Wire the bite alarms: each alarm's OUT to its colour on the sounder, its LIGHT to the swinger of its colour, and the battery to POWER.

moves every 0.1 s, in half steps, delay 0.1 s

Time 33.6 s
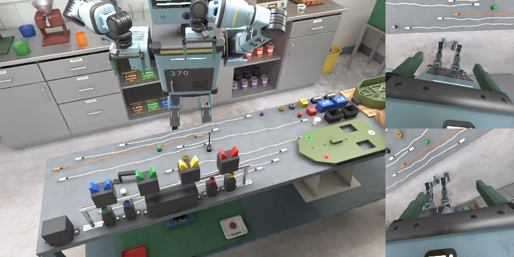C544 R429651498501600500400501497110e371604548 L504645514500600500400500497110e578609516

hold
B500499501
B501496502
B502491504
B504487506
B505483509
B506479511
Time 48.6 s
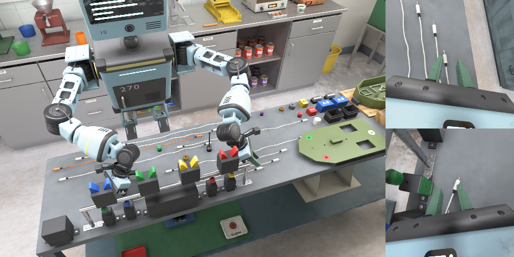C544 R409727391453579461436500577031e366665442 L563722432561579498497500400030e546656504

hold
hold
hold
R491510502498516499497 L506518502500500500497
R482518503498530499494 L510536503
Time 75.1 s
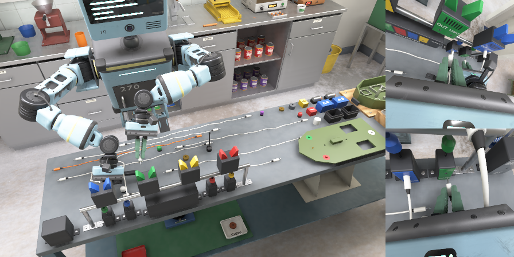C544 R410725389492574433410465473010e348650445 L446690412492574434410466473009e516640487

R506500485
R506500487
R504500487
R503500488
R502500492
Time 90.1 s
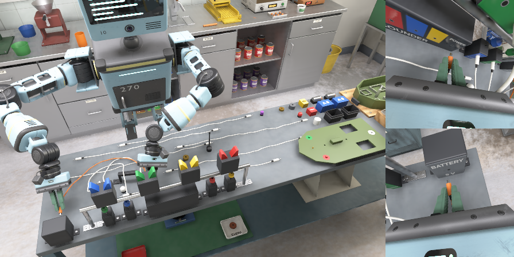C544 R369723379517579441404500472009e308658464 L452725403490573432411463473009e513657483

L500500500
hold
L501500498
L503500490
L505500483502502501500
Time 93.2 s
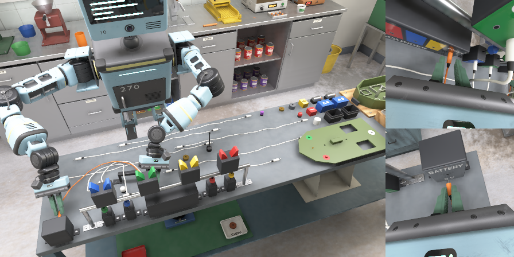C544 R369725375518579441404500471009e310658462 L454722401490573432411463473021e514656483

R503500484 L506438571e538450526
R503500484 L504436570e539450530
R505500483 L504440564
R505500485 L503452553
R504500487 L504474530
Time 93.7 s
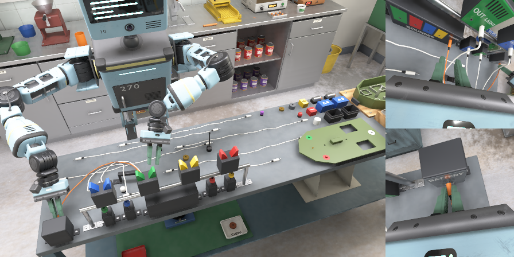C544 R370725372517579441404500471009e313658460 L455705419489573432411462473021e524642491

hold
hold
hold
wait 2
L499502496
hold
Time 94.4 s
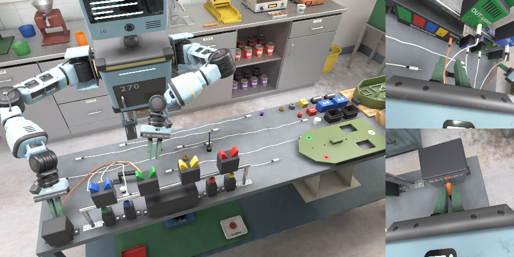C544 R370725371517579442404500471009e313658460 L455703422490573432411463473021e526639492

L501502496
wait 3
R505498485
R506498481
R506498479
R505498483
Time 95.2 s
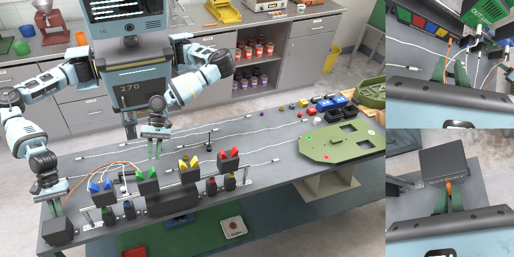C544 R370725370517579442404500471009e314658459 L456703421490573432411463473021e526639492

R506498479
R507498475
hold
hold
R501500488
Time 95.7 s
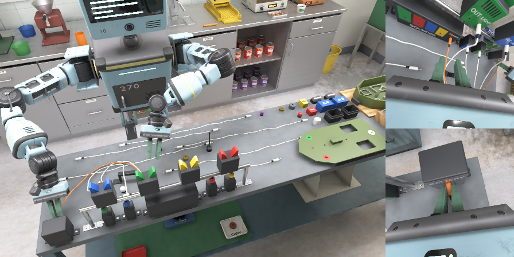C544 R370725370517580443404500471009e315658458 L455703422490573432411463473021e526639492

R499500498492500498512
R498500499
hold
R499500502
R498496506
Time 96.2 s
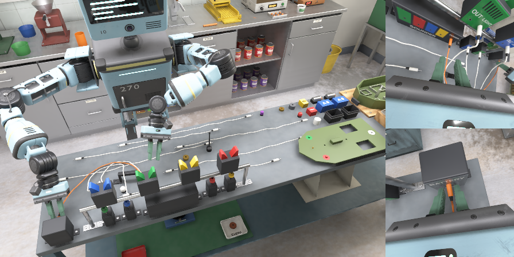C544 R371725370518579441404500471021e314658459 L456703421490573433411463473021e526639492

R494478519
R489458536
R484438554
R481428565
R482424570500502500500 L505498506501498498500
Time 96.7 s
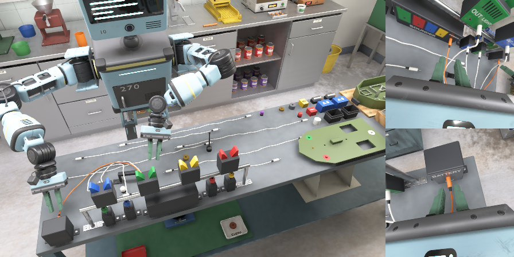C544 R368717377518578440404500471021e307656465 L456703421490573433411463473021e526639492

R482426570502506501500 L513494512502494494500
R480432567502514501500 L529486527505486491500
R480442567502522501500 L546480543506478485500
R483458558500528500500 L555474554508472481500
R487470544500530500500 L560472559509470482500
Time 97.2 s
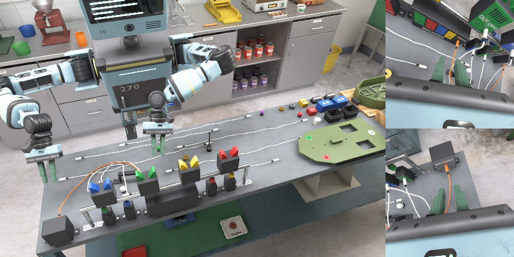C544 R363698396512578439402500481021e296654478 L462700426501575434412469464021e527635494

R487478538500530500500e499486504 L562472560512470481500e501452525
R489480536502530501503 L560472557512470481503e495452524
R489478538502530501500 L560472559514468481500
R489478538500530500500 L560472559513470483500
R490484533500526500500 L554476551513474485500
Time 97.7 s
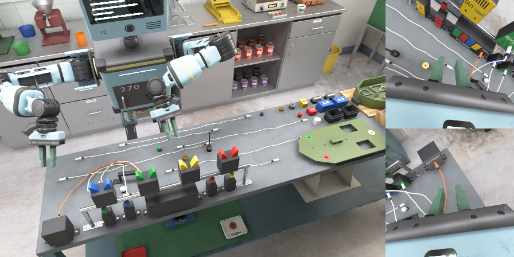C544 R359691407495578438400500508024e295652480 L477693442531578446422489439024e527624500

R493486525500520500500 L543480540512478489500
R496492513502510501500 L524490524508486494500
R499498504502504501500
hold
hold
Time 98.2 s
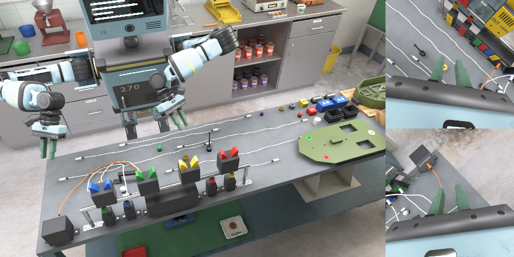C544 R357688413486579440403500523024e296650479 L486689451545579458432500427024e528620504

hold
hold
hold
L499500502
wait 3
B500502500
B500506500
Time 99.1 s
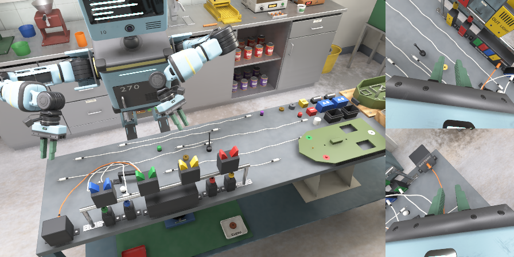C544 R358689413485579440403500523024e296650479 L486689451545579458432500427024e528620504

B500513500
B499520500
L504500501 B499525501
B499530501
B499533501
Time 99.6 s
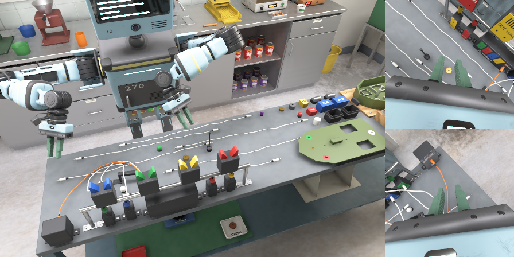C544 R365689415485579440403500523024e303650481 L494689454545579458432500427024e535620506

R500500500 B499534500
B499534501
B499533501
B499531501
B499527500
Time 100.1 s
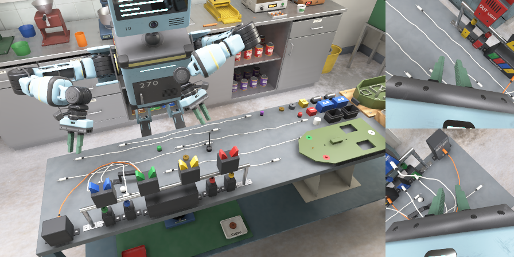C544 R383689420486579440403500523024e321650487 L511689460545579458432500427024e553620512

B499522500
B499515500
B500509500
hold
hold
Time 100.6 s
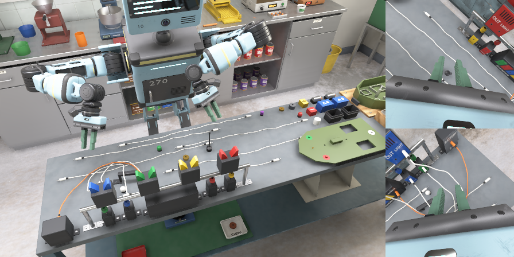C544 R393688424485579440403499523024e331650490 L522689463545579458432500427024e563620516

hold
hold
hold
hold
hold
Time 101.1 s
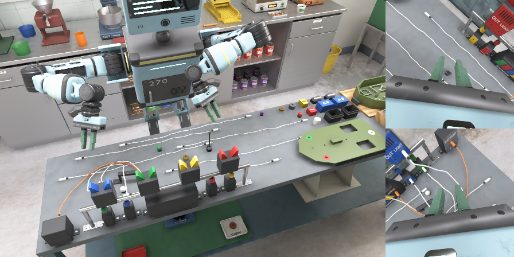C544 R393689424486579440403500523024e331650490 L521689463545579458432500427024e563620516

hold
R524502503500510500500 L528500504500490500500
R553502505500520500500 L560502508500480500500
R579506507500526500500 L589508510500472500500
R589510508500532500500 L603514512500468500500
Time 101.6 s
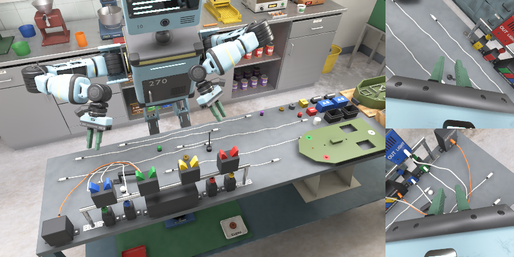C544 R400689425480579442405500532024e336647484 L529689464549579463439500421024e566620518

R591514509500532500500e612460419 L607518513500466500500e549516538
R591518509500532500500e619468429 L606520515500466500500e545516537
R589520510500532500500e618482439 L602520514500468500500e544520536
R593524511500532500500e625480452 L605524513500468500500e542526533
R591524509500532500500e625478464 L603526512500468500500e535526529
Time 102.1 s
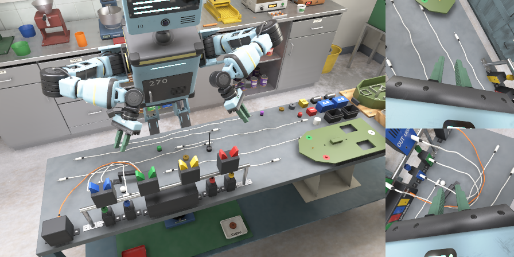C544 R422693427465579449417500556024e365638464 L555693467557579478463500407024e579625527

R589520508498530499500e628476478 L602526514498468499500
R589522510498530499500e621484486 L600524513499468498500e536538527
R589522508501530498500e619500492 L600526513501468498500e536546525
R588530507501530498500e619504500 L598534513500468500500
R583540508500530500500e611518504 L595542512500470500500
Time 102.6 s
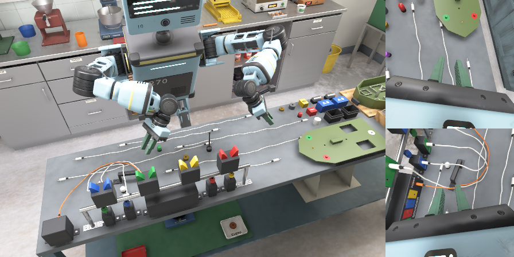C544 R449700430451579463439500579024e399634458 L585702471561579497496500400024e588635535

R575552508498528499500e599540503 L586552511500470500500
R566566509500528500500e589556504 L576566510500472500500e515550498
R556578508500526500500 L564578509500474500500e514560494
R548582506498522499500 L554582508498476499500
R534572506498516499500 L538572507498482499500
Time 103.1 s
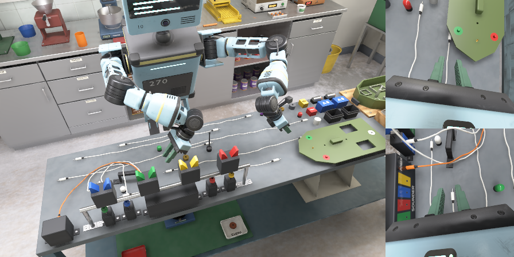C544 R467717432443579477462499593024e426646460 L605719474560579514522501402024e593647536

R524554505499512498500 L525554506501486498500
R512530502501506498500 L511530503
R502512499500502500500
R500500500 L500500500
hold
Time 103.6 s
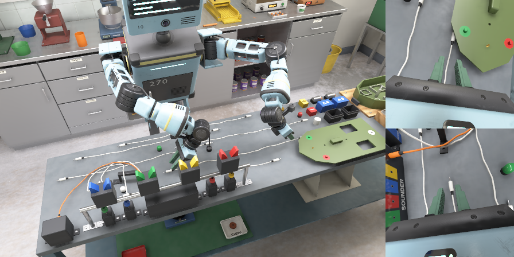C544 R471727433441579481470500595024e434656461 L610728475559578519530500405024e592653533

L500500500
hold
R494508498500502500495
R484520497500504500500
R480528496500504500500
R487528496
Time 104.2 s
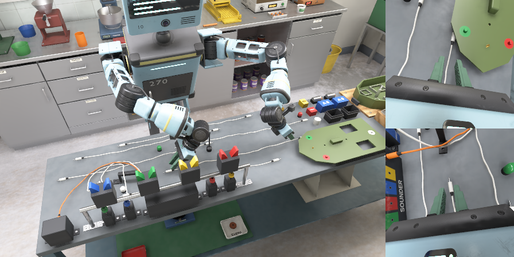C544 R470729433441579482471500596019e433657461 L610728475559579519530500405024e592653533

R494526498500502500500
R498522499
R500516500
hold
hold
